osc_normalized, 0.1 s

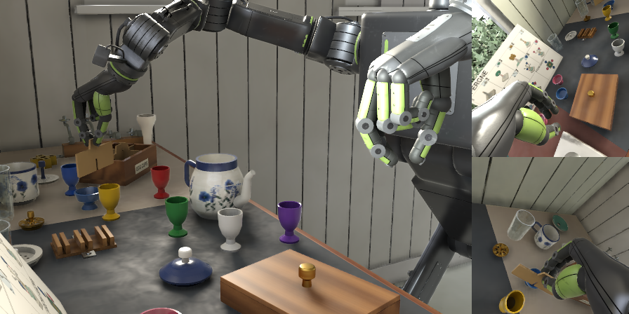R 589 -357 150, 4 -8 -100, 47 -88 8, 0, tips 15 40 124, 23 53 125, 6 53 125, -10 42 56, -22 41 51. L 523 277 232, 0 0 -100, -76 65 0, 13, tips 15 -33 125, 24 -60 125, 6 -61 126, -10 -40 66, -21 -39 60. Base. Camera 982 597 363, -59 -77 -25, -79 61 -1

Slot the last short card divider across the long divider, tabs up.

[-0.035, -0.053, -0.001, -0.003, 0.002, -0.108, 1.00, 0.000, 0.000, 0.000, 0.000, 0.000, 0.000, 0.000, 0.000, 0.000, 0.000, 0.000, 0.000, 0.000, 0.000, 0.000, 0.000, 0.000, 0.000, 0.000, 0.000, 0.000, 0.73, 0.000, 0.000, 0.000, 0.000, 0.000, 0.000, 0.000, 0.000, 0.000, 0.000, 0.000, 0.000, 0.000, 0.000, 0.000, 0.000, 0.000, 0.000]
